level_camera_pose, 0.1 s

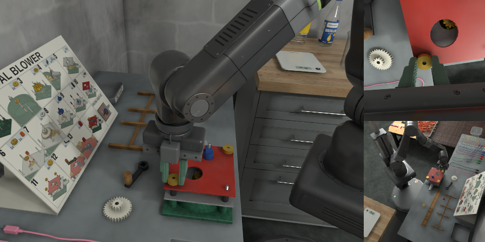R -3 410 406, 0 100 0, 98 0 -20, 24. Base. Camera 514, 2 55 83, 100 -3 0
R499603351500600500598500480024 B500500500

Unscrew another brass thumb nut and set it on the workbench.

R499603351500600500596500529000
